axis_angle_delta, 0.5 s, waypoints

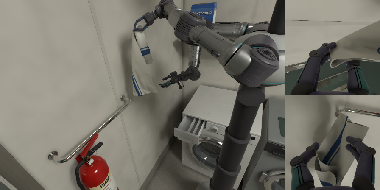R 407 22 1384, 91 14 -38, -22 96 -16, 43, tips 0 -27 96, 8 26 97, -8 27 97. L 519 58 1681, 77 49 -41, -35 -21 -91, 0, tips 0 5 97, 8 1 97, -8 1 96. Camera 38 680 1803, 53 -65 -54, -82 -56 -13

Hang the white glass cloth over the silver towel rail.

right position: -4.0 -2.6 -4.0; rotation: -0.09 0.93 -0.36 13.8; gripper: 4.3; thumb: 0.0 -0.1 0.0; index: 0.0 0.0 0.0; middle: 0.0 0.0 0.0
left position: 0.0 0.6 0.2; rotation: 0.42 -0.70 -0.58 0.9; thumb: 0.0 -3.4 -3.3; index: 0.0 2.6 -2.2; middle: 0.0 2.4 -2.0
